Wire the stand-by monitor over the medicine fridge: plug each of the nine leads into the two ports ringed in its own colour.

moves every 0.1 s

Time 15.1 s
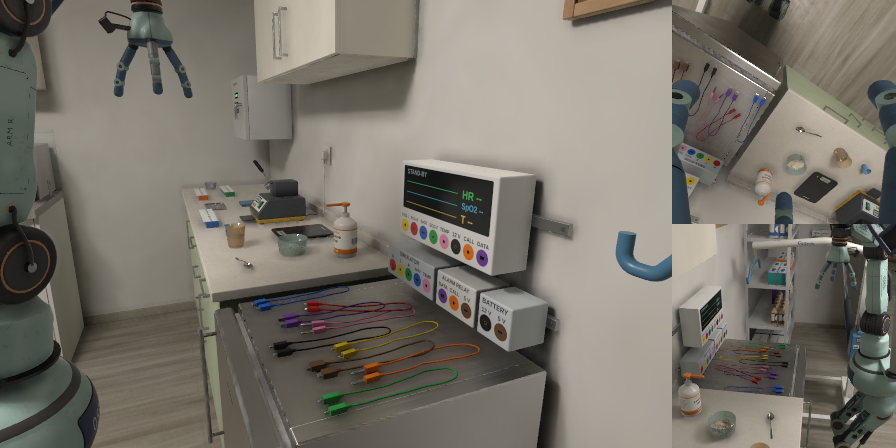C514 R404485490499600500457500590142t500418647i571541647m429541647e383458414

hold
B500500503
B500502510
B501504521
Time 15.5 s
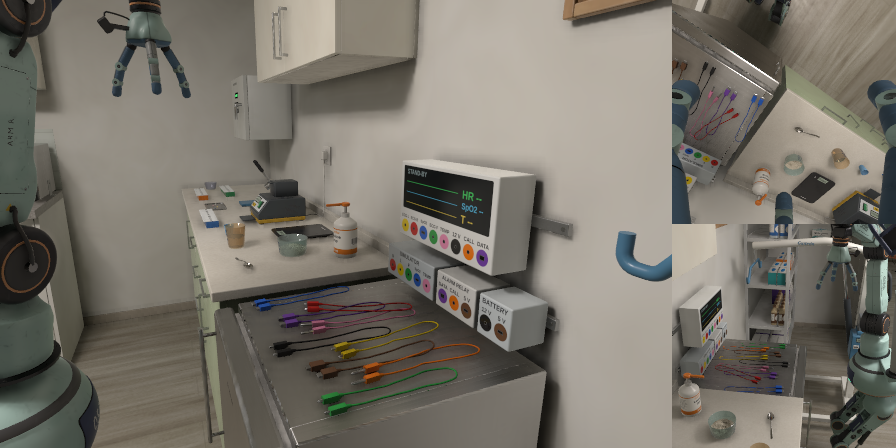C514 R402485490499600500455500590142t500418647i571541647m429541647e383458414

B501505531
B501506541
B501508549
B501509557
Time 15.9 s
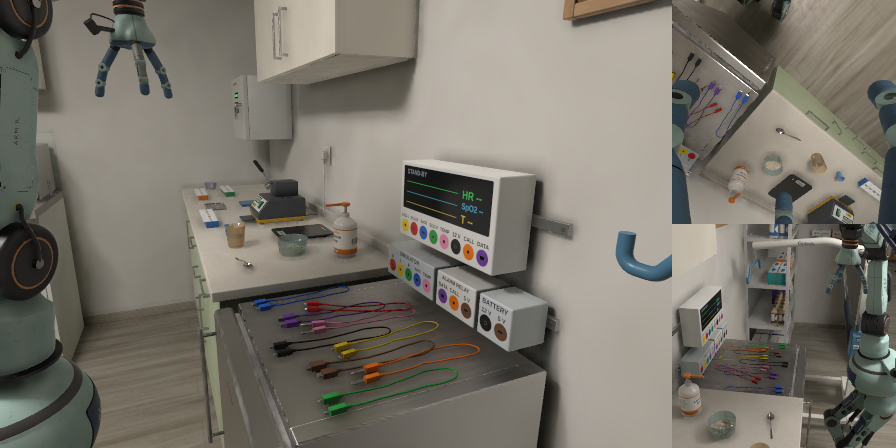C514 R390485496499600500444500583142t500418647i571541647m429541647e382458417

B501511565
B502512569
B502512574
B502512578
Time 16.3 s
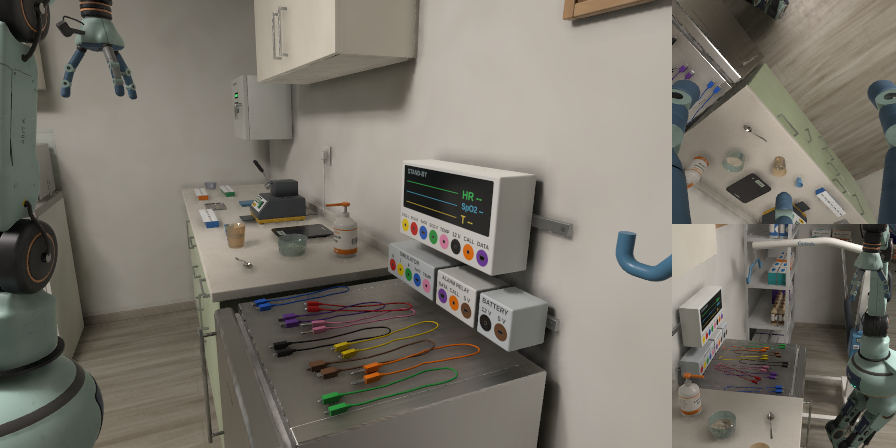C514 R369485502500600500427500569142t500418647i571541647m429541647e378458423

B501513578
B501513580
B501512578
B502512575
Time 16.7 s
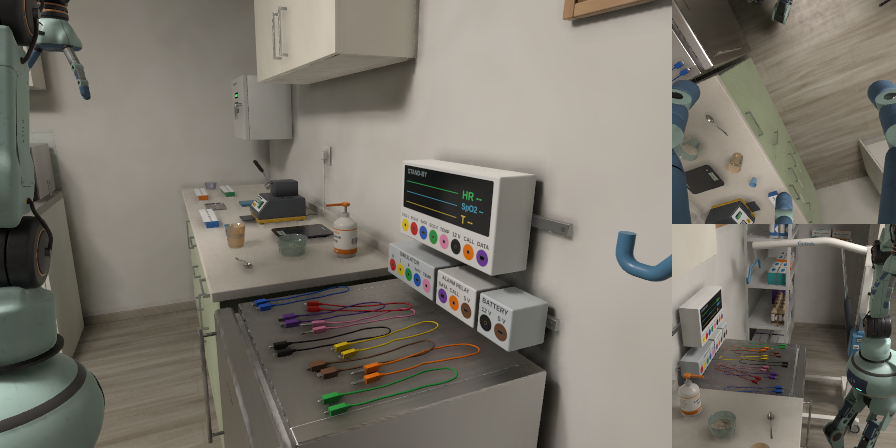C514 R344485502500600500413500549142t500418647i571541647m429541647e372458428

B502512571
B501511565
B501509558
B501508551
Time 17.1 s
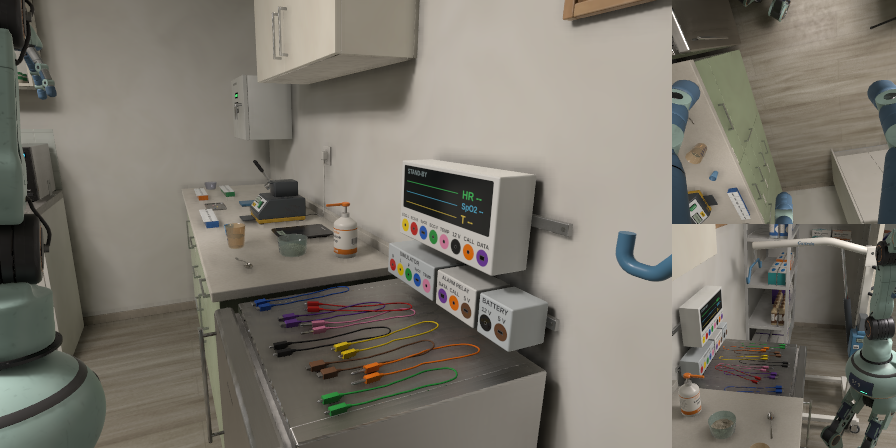C514 R325485498500600499405500532142t500418647i571541647m429541647e367458431

B501507544
B501506535
B501504524
B500502513
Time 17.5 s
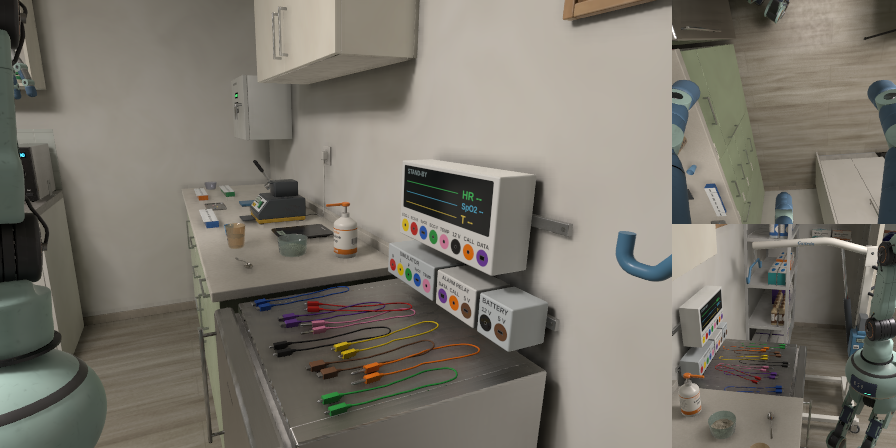C514 R316485495500600499403500523142t500418647i571541647m429541647e363458432

B501500507
B503499510
B506498522
B510497536
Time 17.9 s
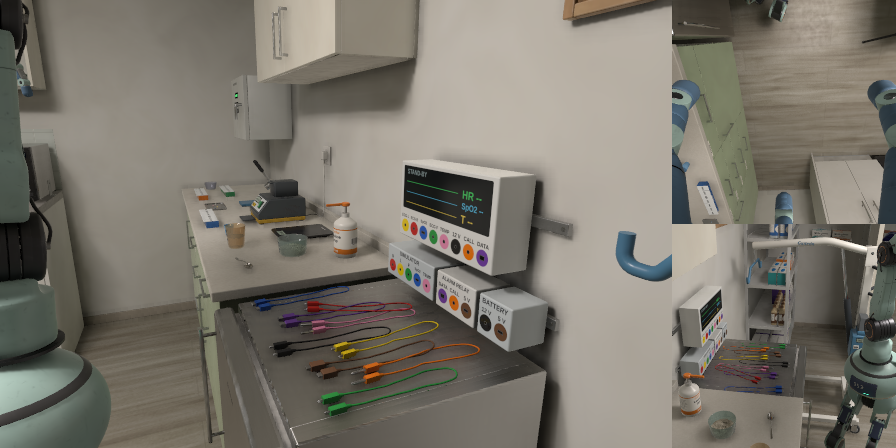C514 R314485494500600500402500518142t500418647i571541647m429541647e364458433

B513496548
B516495558
B518495566
B520494572
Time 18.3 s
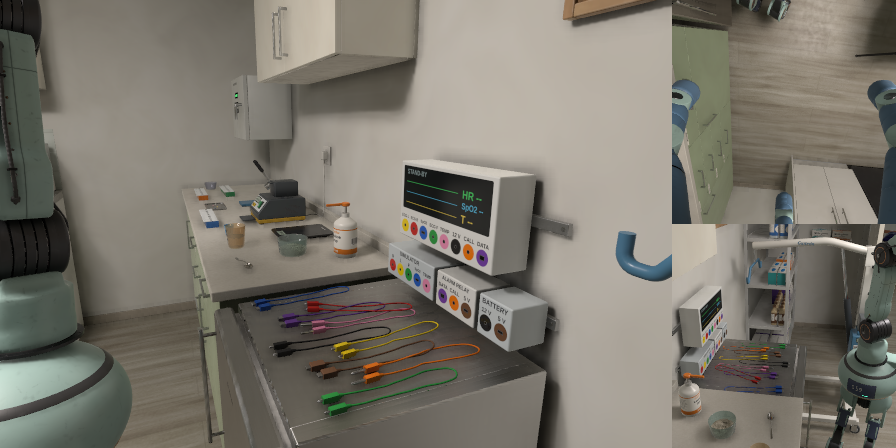C514 R305485491500600500400500500142t500418647i571541647m429541647e365458439

B520494575
B520494575
B520495572
B519495566
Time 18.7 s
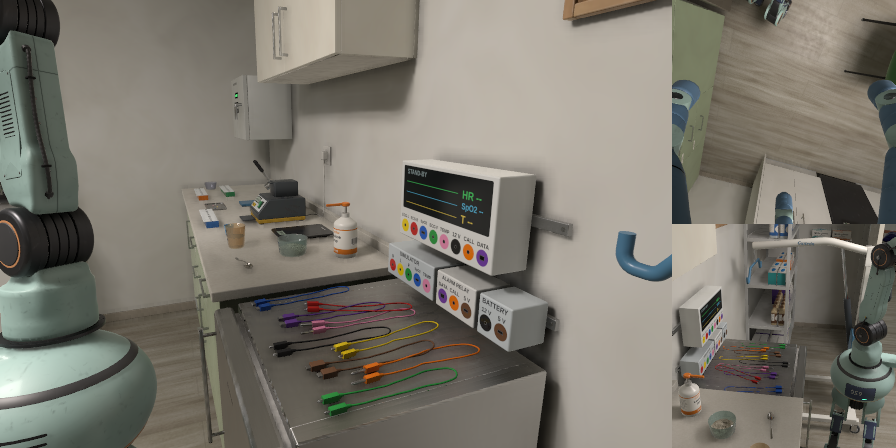C514 R296485484500600500403500477142t500418647i571541647m429541647e366458447

B516495560
B513496550
B510497538
B507498526
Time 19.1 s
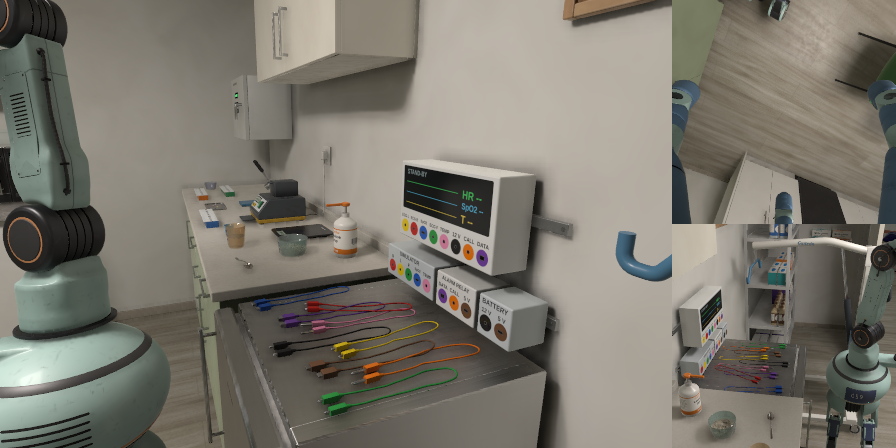C514 R291485479500600499406500465142t500418647i571541647m429541647e365458453

B503499512
hold
hold
R507506511499502499500t500508500i493496500m507496500 B500500500
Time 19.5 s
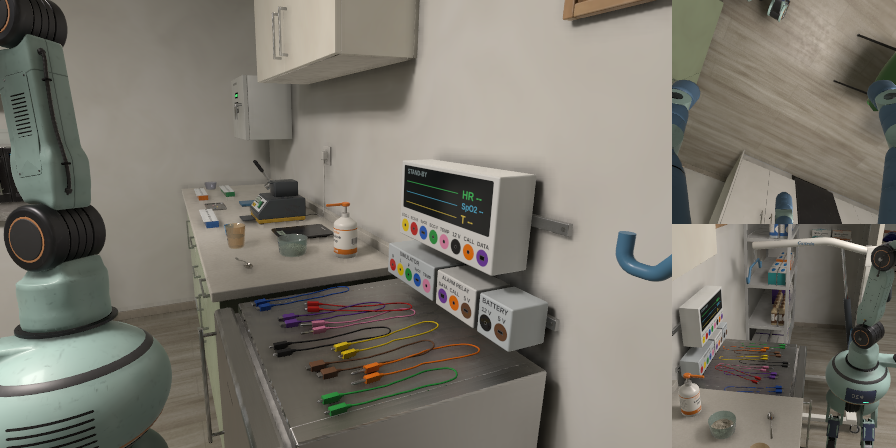C514 R290485478500600499407500463142t500418647i571541647m429541647e365458454

R514513525498503498500t500512500i490494500m510494500
R521519539496505496500t500511500i490494500m510494500
R527525548495506495500t500509499i491495499m509495499
R529528553495507494500t500506500i491495500m509495500
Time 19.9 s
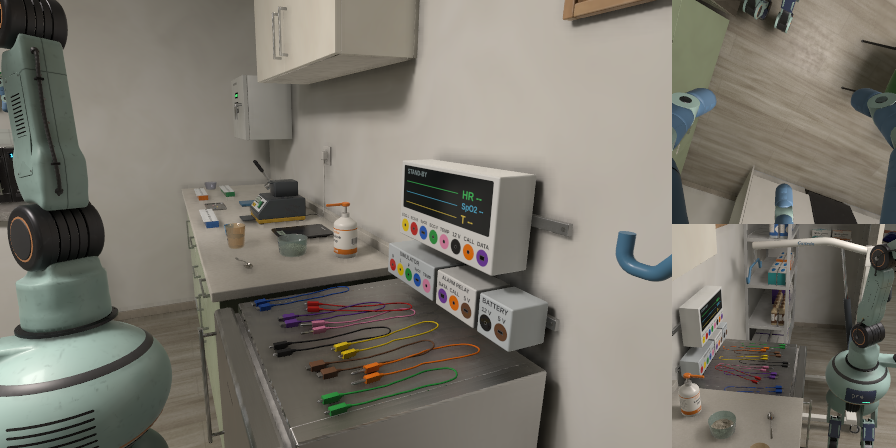C514 R301494497505600492404503471118t500432647i558533647m442533647e365458454

R530528553496507494500t500505500i490495500m510495500
R531528553496507494500t500505500i490494500m510494500
R533528552496507494500t500507500i490494500m510494500
R536529550496507494500t500508500i490494500m510494500
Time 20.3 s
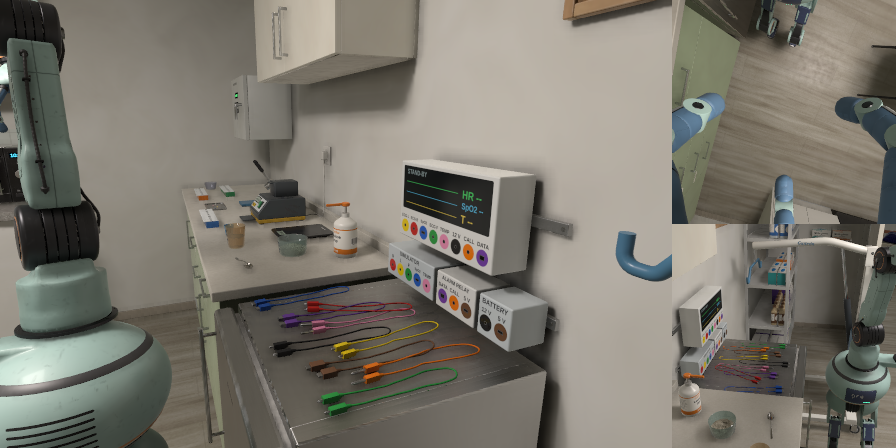C514 R315506519512598483402509481096t500439647i546527647m454527647e360460461

R539529546496507494500t500508500i490494500m510494500
R544529542496507495500t500508500i490494500m510494500
R549529537496507497500t500508500i490494500m510494500
R553528532496508498500t500509500i489494500m511494500
